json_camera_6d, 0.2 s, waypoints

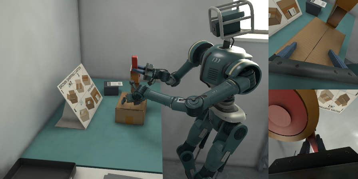R -1 -138 1557, -96 -26 -10, -14 76 -64, 22. L -15 75 1527, -26 31 92, 95 -9 30, 110. Base. Camera 816, 3 -91 -41
{"right": {"position": [-0.001, -0.138, 1.557], "rotation": [-0.241, 0.600, 0.763, -0.145, 0.755, -0.640], "gripper": 0.022}, "left": {"position": [-0.015, 0.075, 1.527], "rotation": [-0.176, -0.948, 0.266, 0.950, -0.093, 0.298], "gripper": 0.110}, "base": [0.000, 0.000, 0.000]}

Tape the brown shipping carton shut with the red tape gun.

{"right": {"position": [-0.005, -0.129, 1.538], "rotation": [-0.244, 0.612, 0.752, -0.137, 0.746, -0.652], "gripper": 0.000}, "left": {"position": [-0.014, 0.080, 1.529], "rotation": [-0.180, -0.942, 0.282, 0.950, -0.093, 0.298], "gripper": 0.110}, "base": [0.000, 0.000, 0.000]}
